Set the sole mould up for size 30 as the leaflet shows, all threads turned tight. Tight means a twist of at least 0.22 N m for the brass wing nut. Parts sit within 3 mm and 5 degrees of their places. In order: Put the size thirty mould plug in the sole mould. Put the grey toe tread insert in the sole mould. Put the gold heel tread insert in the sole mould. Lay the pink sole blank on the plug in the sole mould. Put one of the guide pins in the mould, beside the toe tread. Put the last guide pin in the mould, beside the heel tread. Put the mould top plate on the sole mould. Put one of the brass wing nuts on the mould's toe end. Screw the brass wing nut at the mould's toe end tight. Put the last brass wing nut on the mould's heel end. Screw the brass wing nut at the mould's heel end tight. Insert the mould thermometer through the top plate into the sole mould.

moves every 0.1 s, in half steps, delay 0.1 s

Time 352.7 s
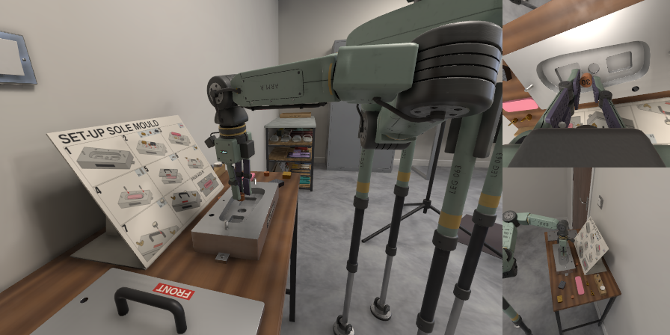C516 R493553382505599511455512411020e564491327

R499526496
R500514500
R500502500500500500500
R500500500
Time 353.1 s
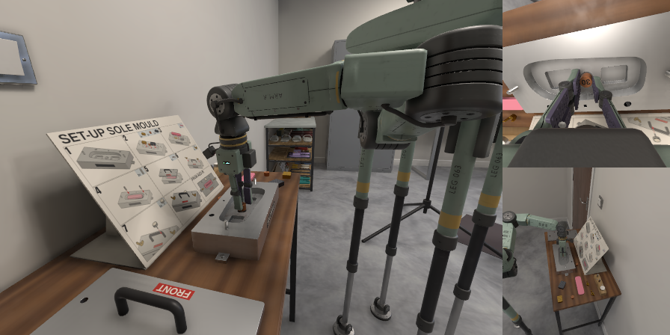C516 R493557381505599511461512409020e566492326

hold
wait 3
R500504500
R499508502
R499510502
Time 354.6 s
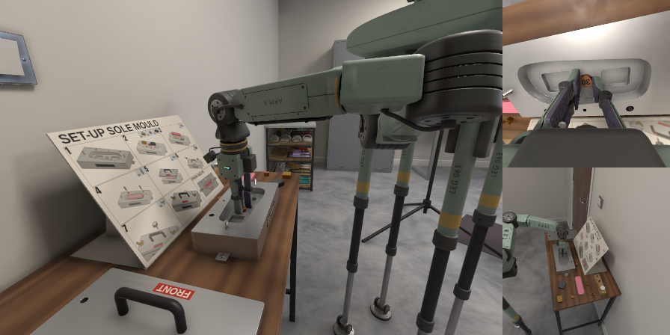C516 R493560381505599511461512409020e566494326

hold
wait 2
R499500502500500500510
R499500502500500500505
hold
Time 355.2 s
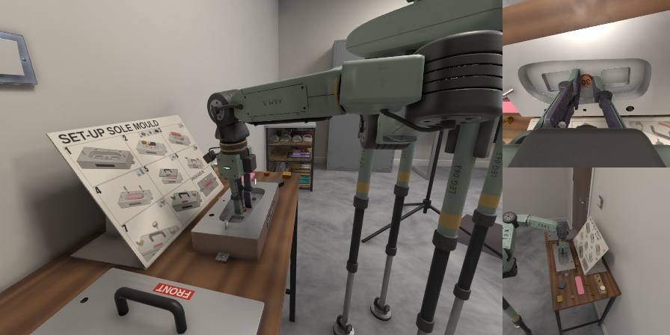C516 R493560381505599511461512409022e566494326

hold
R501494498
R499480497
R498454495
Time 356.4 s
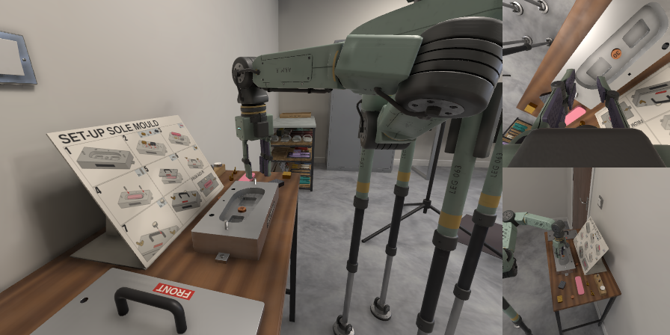C516 R505542398502600506407504463041e565490327

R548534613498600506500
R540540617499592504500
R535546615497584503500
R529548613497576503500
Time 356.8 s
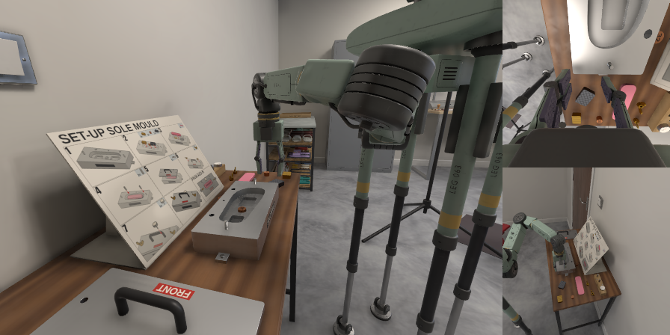C516 R515550421501600502405500530052e549495333

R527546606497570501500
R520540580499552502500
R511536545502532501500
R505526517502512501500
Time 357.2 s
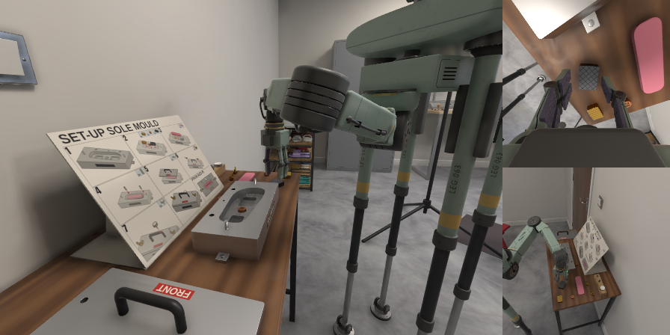C516 R520559440500600499427500568052e529497349

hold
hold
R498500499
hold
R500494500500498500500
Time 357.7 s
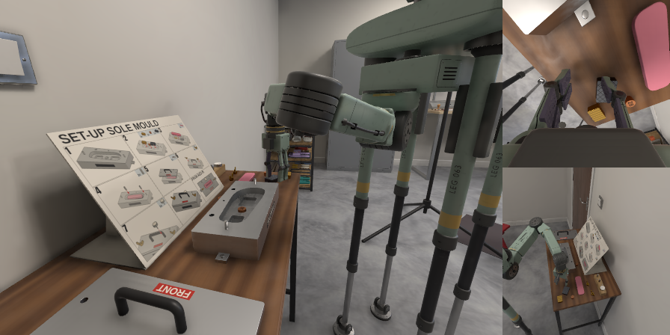C516 R520561441500600500429500570052e527499350

R502480501500494500500
R503476503500474500500
R507484509500444500500
R510498512500420500500
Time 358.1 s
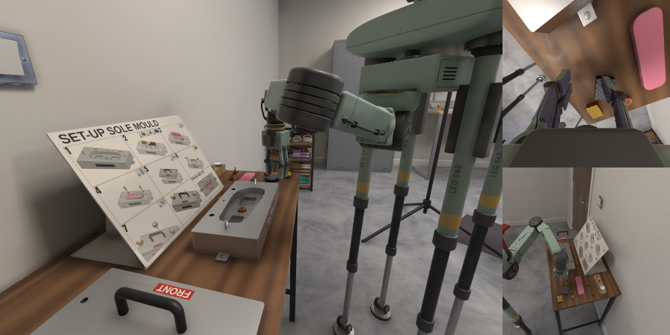C516 R521558441500600500424500565052e527497351

R512506513500412500500
R511512510500424500500
R508518507500448500500
R505518504500474500500
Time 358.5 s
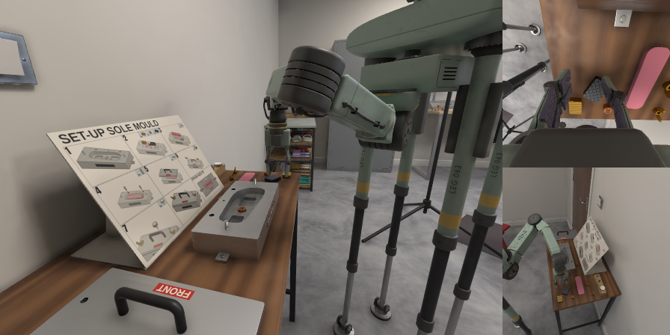C516 R523559443500600500401500515052e528489354

R502510501
R500504500500498500500
hold
hold
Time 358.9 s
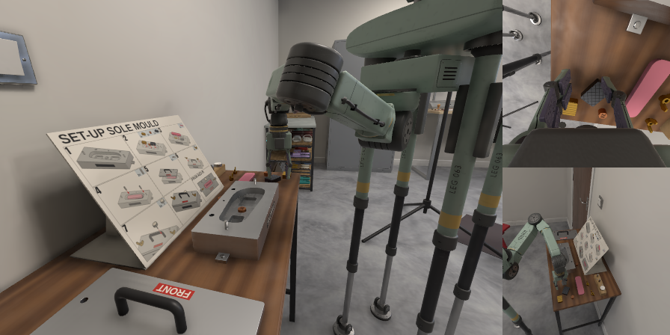C516 R523561444500600500400500503052e527489354

R500496500
R502492501
R508494496
R515502495501502498500
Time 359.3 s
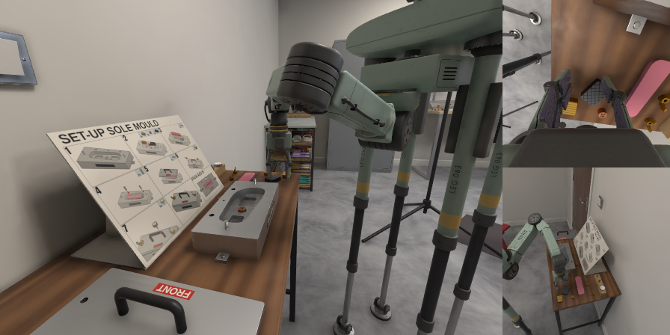C516 R523561444500600500400500503052e528488354

R519506494501504498500
R517504494500504500500
R510502495
R505500498
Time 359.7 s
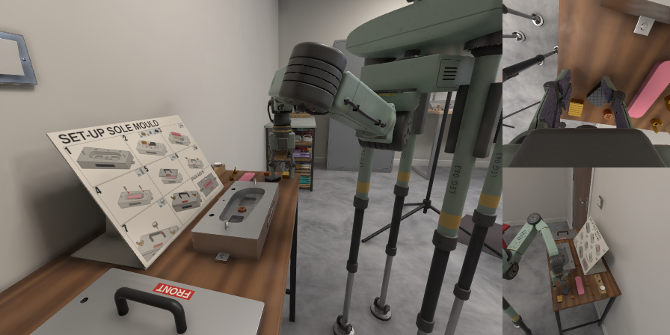C516 R527561443500600500400500505052e529489353

hold
R500500500
R500498500
R499486502500502500500
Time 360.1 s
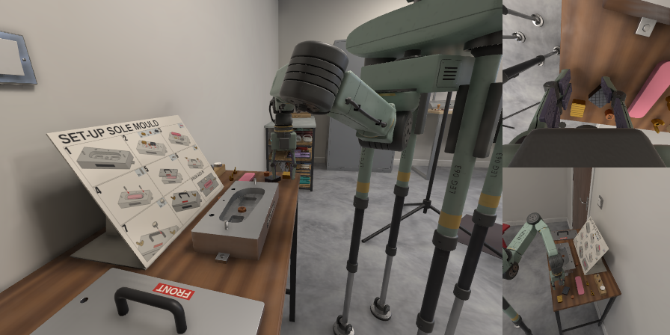C516 R527561442500600500400500505052e529488353

R496474505500510500500
R482480521500538500500
R469492538500570500500
R463504548500586500500
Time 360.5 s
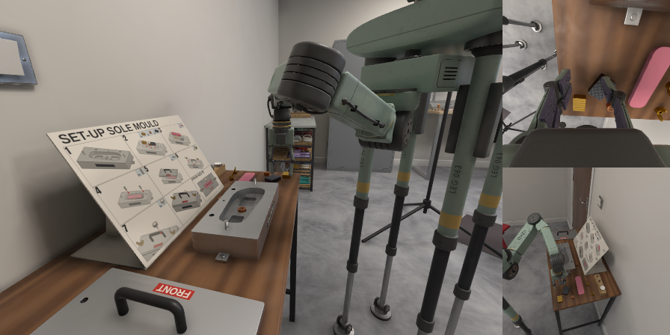C516 R525557445500600500402500522052e528488354

R463508548500586500500
R474516535500562500500
R485522518500534500500
R495516507
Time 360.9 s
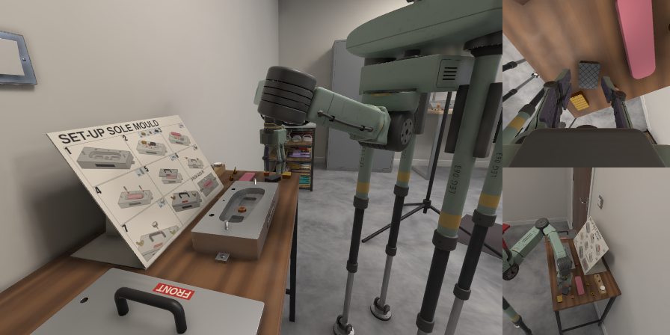C516 R519560453500600499426501567052e519495363

R499506502
hold
hold
R500508500
R499516502
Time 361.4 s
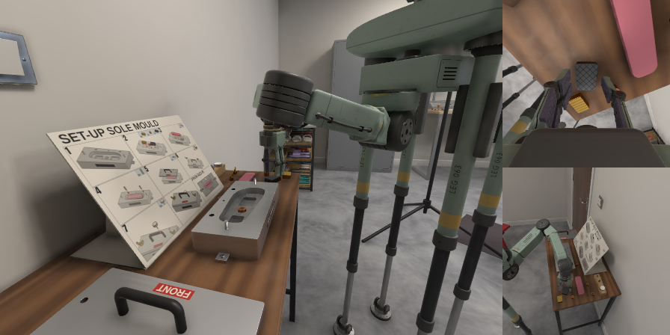C516 R519561454500600500428500569052e518496364

R501522503
R502520501500502500460
R500512500500502500460
R500504500502500501460
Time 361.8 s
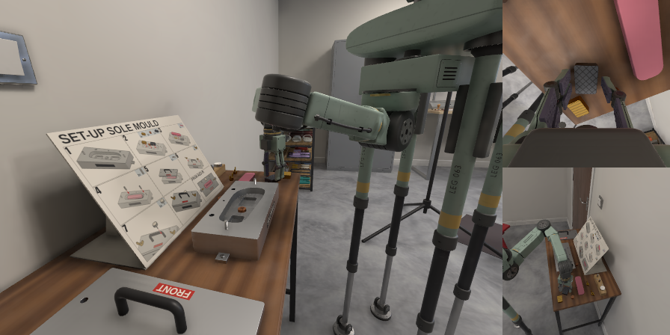C516 R519565454500600500428500569051e517498364

R500500500500500500460
R500500500500500500490
R500500500500500500490
R500500500500500500490
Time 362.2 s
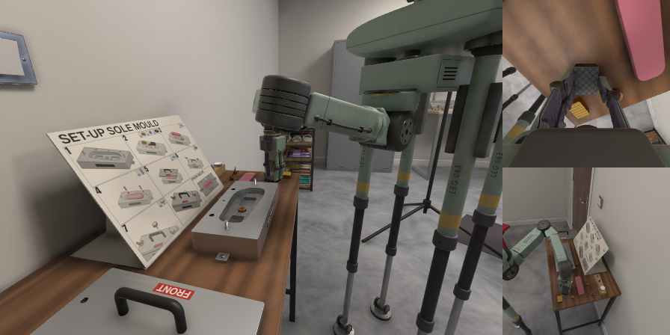C516 R519565454500600500428500569040e517498364

R500500500500500500500
R500498500
R500484500
R499462497
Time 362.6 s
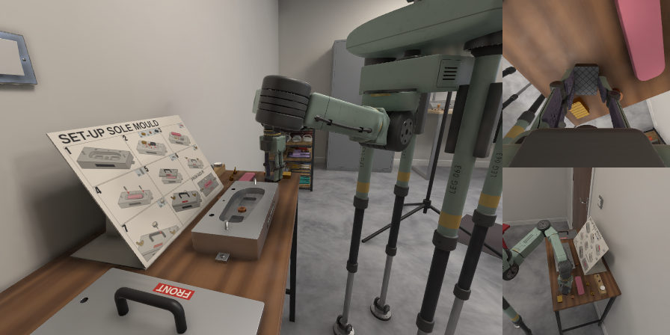C516 R519565454500600500428500569039e517498364

R496432488500496500500
R491412473500492500500
R480412444500484500500
R470428414500478500500
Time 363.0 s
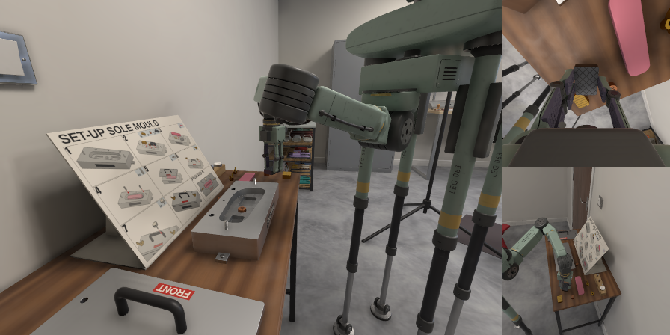C516 R518554452500600500426500567039e521493361

R460460389500472500500
R455484379498470499500
R453500372498468499500
R453504368498466499500
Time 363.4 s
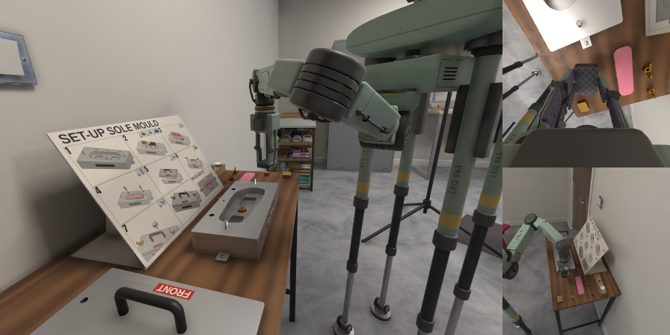C516 R510544431500600501415500553039e535493344

R454506370499466502500
R456508375499468502500
R462530394497474501500
R472552424498480499500
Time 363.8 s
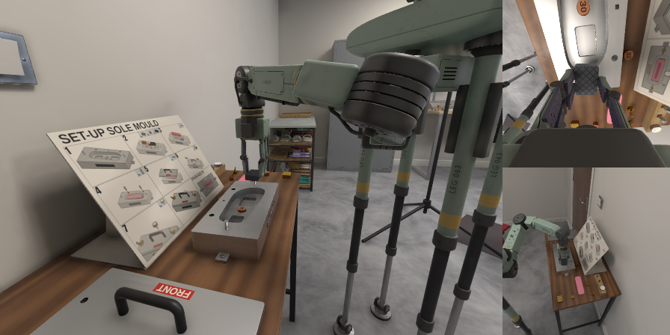C516 R500545405500600501405499532039e551498331

R484556458
R494546483500496500500
R499526497
R499512502
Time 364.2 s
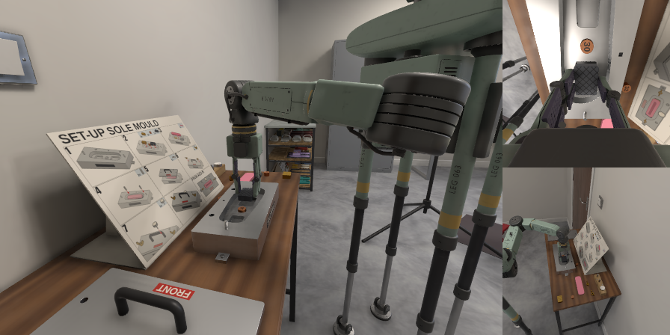C516 R496555394500600501403500523039e556503327

hold
hold
hold
R502500501
R501504503
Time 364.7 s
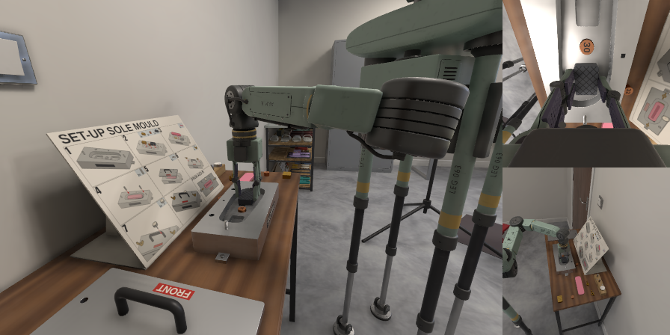C516 R496557394500600500403500523039e556504327

R501508503
R499508502
R500508500
R500510500
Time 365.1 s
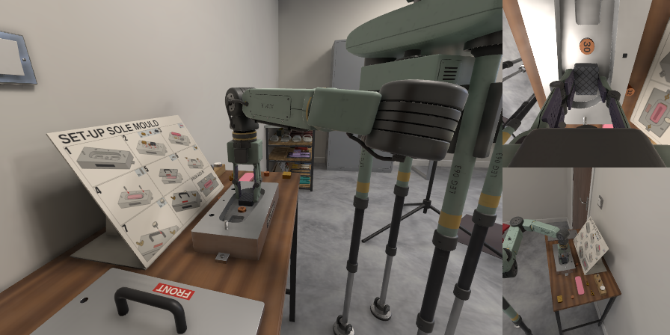C516 R496559394500600500403500523039e556505327

R500510500
R500510500
hold
R500498500
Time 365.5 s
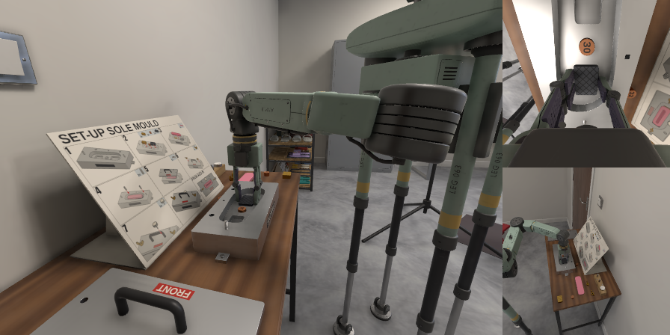C516 R496560394500600500403500523039e556506327

hold
hold
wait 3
R500500500500500500510
R500500500500500500505
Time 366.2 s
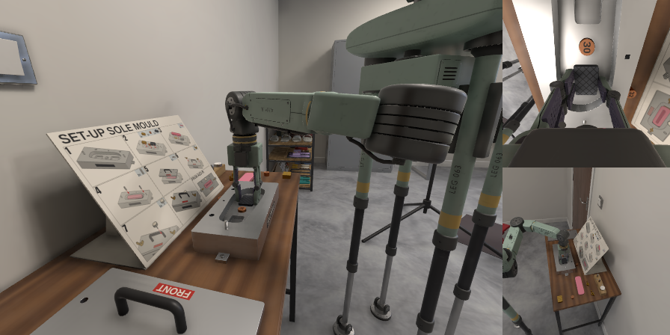C516 R496560394500600500403500523039e556506327

hold
hold
R500498500
R500484500
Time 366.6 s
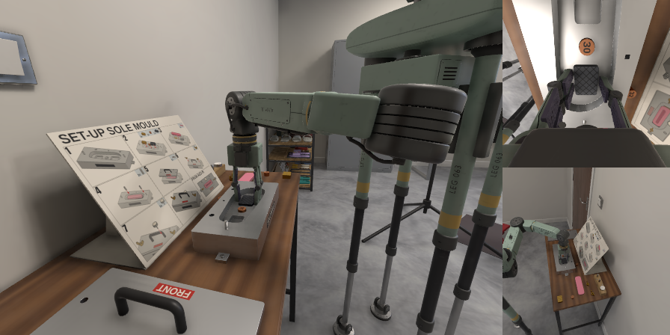C516 R496560394500600500403500523044e556506327

R502464501
R501436503
R507418511
R522430544
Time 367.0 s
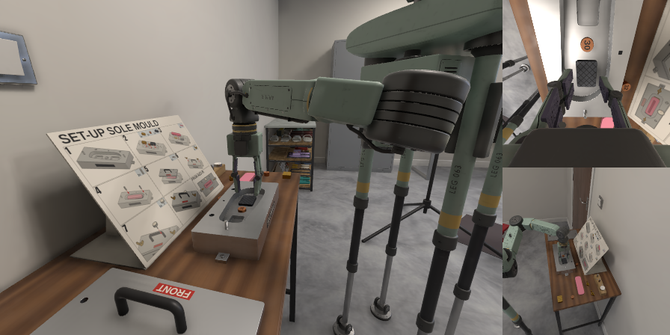C516 R497551395500600500403500523044e556502327

R541456581
R553490607
R557510617
R559524618
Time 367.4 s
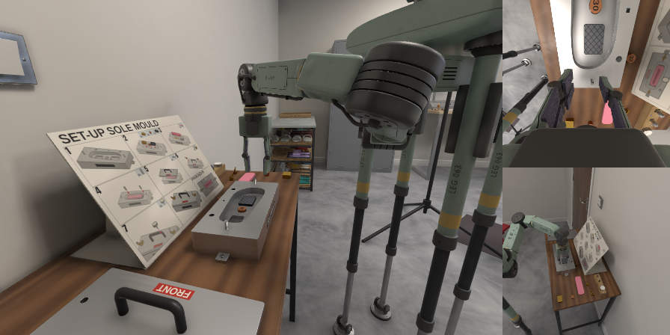C516 R505544411500600500403500523044e551494332

R562528621500502500500
R561532618
R561532618e411500580
R563534619e404518595
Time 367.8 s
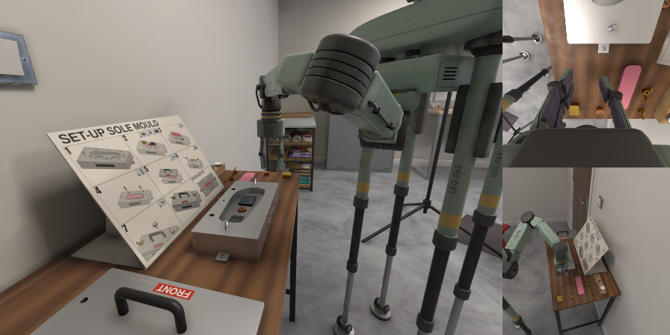C516 R518549435500600499403500524044e537488345

R562534616e410514606
R557534611e427496612
R553532600
R534532570
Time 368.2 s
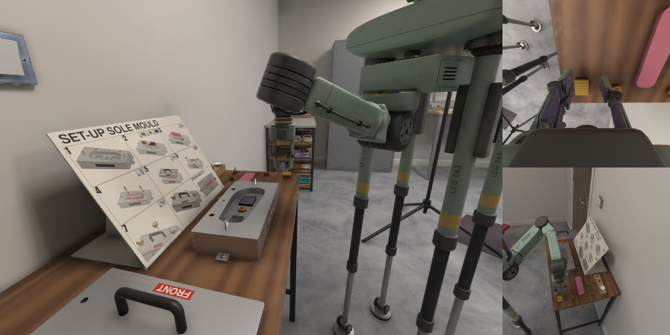C516 R530556458500600499403500524045e519489366

R517530534503502499500
R505520510
R501508503
hold
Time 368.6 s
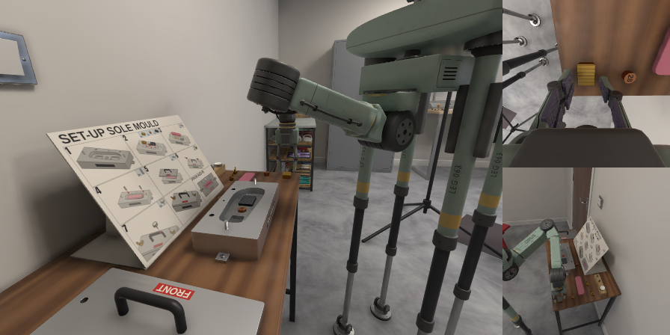C516 R534561465500600500403500524045e514489377

hold
R500508500
R500516500
R500522500
R500520500500500500460
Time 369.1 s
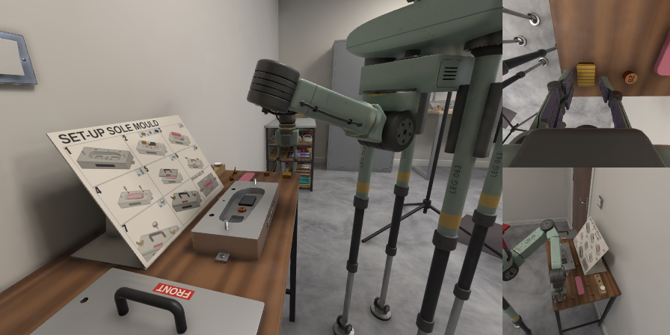C516 R534563465500600500403500525044e514490377

R500512500500500500460
R500506500500500500460
R500500500500500500462
R500500500
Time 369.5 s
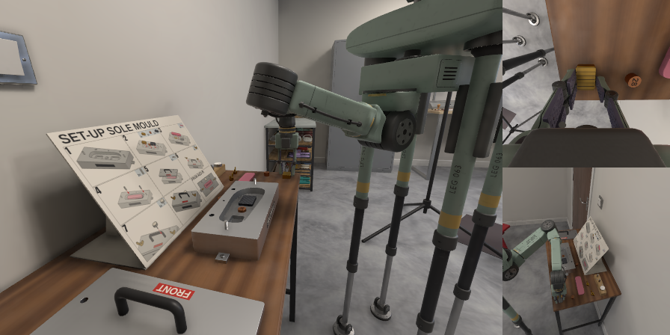C516 R534565465500600500403500525032e513491378

hold
hold
hold
R500498500
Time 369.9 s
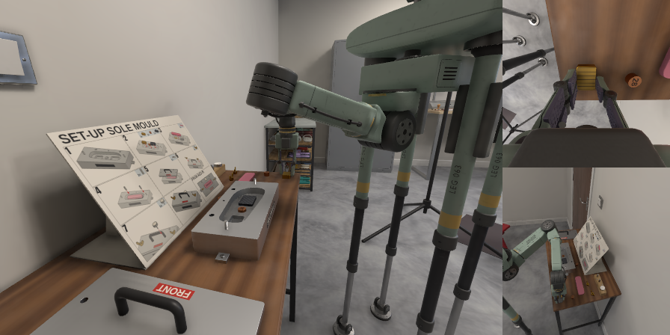C516 R534565465500600500403500525031e513491378

R500484500
R496468492
R484454462
R471450428
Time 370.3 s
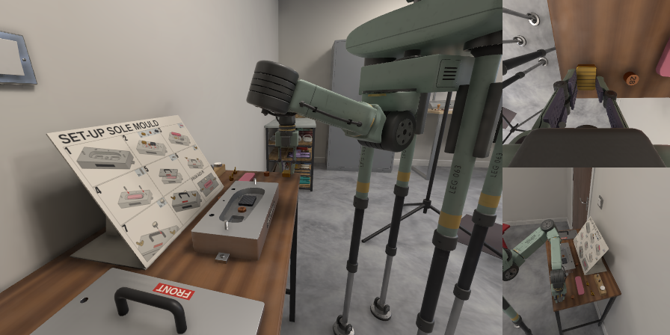C516 R534562465500600500403500525031e514490377

R459454396500498500500
R454464381
R452470376
R451472373
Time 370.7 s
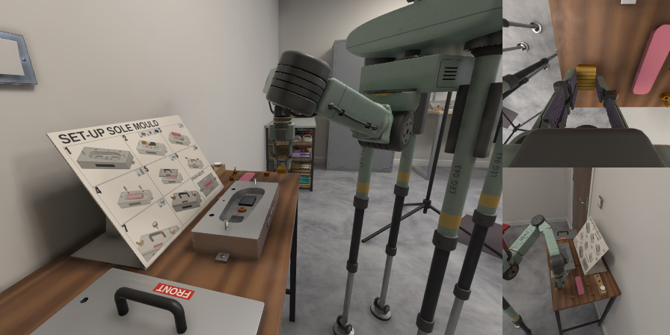C516 R526554446500600501403500524031e526491355

R449476373
R447482376
R445488378
R443494377
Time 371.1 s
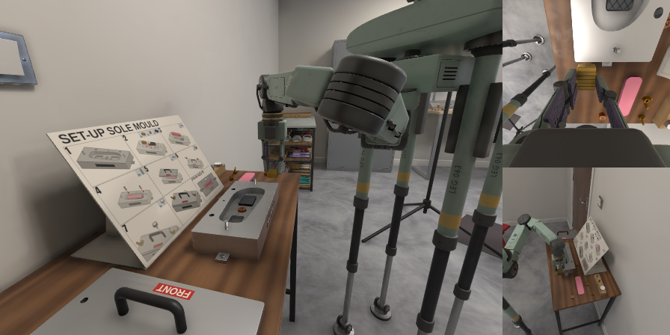C516 R515549421500600501403500524031e544497335

R440500374497498501500e573520458
R441504376e569498470
R438508377e558498476
R438512379e543508482
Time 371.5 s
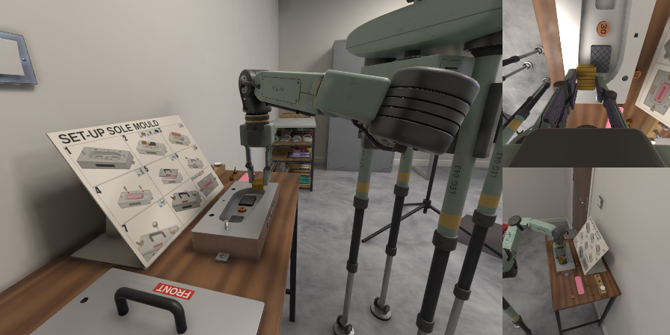C516 R503548396500600501403500523031e559502326

R443520389
R450522403
R470528442
R487534478
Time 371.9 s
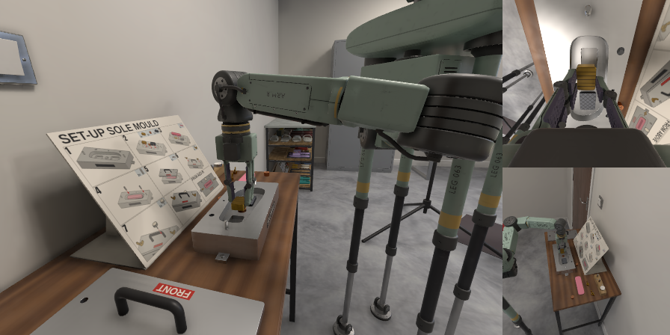C516 R492552373500600501403500523031e566505323

R496526499
R499514502500500500500
hold
hold
